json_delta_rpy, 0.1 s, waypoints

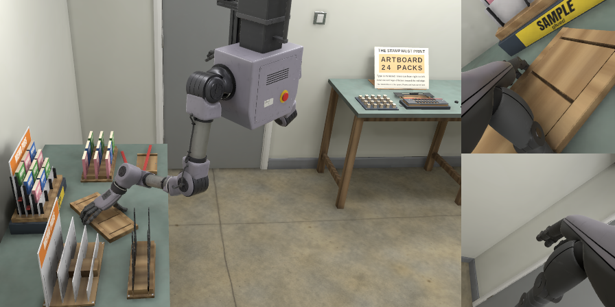R 537 -354 425, 55 -21 -80, 83 24 51, 96, tips 15 -12 123, 26 105 124, 5 106 125, -16 106 122, -40 102 103. L 376 436 -1, -1 0 -100, -36 -93 0, 96, tips 16 38 107, 29 -136 101, 5 -134 106, -19 -133 102, -45 -125 81. Base. Camera -964 1237 1189, 57 -66 -50, -73 -68 6

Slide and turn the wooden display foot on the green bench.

{"right": {"position": {"x": 0.3, "y": -0.5, "z": 1.1}, "rotation": {"roll": 0.3, "pitch": 0.4, "yaw": -0.2}, "thumb": {"thumb_x": 0.0, "thumb_y": 0.1, "thumb_z": 0.0}, "index": {"index_x": 0.0, "index_y": -0.1, "index_z": 0.0}, "ring": {"ring_x": 0.0, "ring_y": -0.1, "ring_z": 0.0}}, "left": {"position": {"x": -4.5, "y": -24.3, "z": -1.0}, "rotation": {"roll": -0.3, "pitch": -0.4, "yaw": -9.0}, "thumb": {"thumb_x": -0.6, "thumb_y": -0.8, "thumb_z": 0.4}, "index": {"index_x": -1.0, "index_y": 6.0, "index_z": 5.0}, "middle": {"middle_x": 0.0, "middle_y": 0.0, "middle_z": -0.9}, "ring": {"ring_x": 0.4, "ring_y": 0.6, "ring_z": -0.2}, "little": {"little_x": -0.3, "little_y": -0.1, "little_z": 0.0}}, "base": {"forward": 0.0, "left": -0.1, "turn_left": 0.0}}
